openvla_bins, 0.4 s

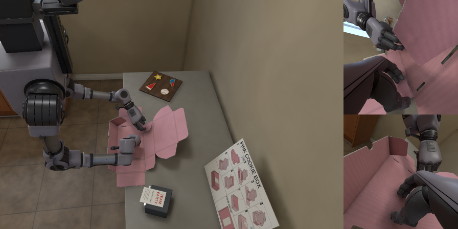R -230 195 1433, 1 64 77, 3 -77 64, 42, tips 15 18 124, 23 75 125, 5 75 126, -11 40 66, -27 38 60. L -181 66 1529, 52 49 70, -22 -71 67, 42, tips 15 -18 124, 23 -75 125, 5 -76 126, -11 -40 66, -27 -38 59. Base. Camera 1252, 8 -64 -76

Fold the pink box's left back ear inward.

128 128 128 128 128 128 107 128 128 128 128 128 129 128 128 128 128 128 128 128 128 128 121 118 123 127 125 130 112 128 128 128 128 128 128 128 128 128 128 128 128 128 128 128 128 128 128
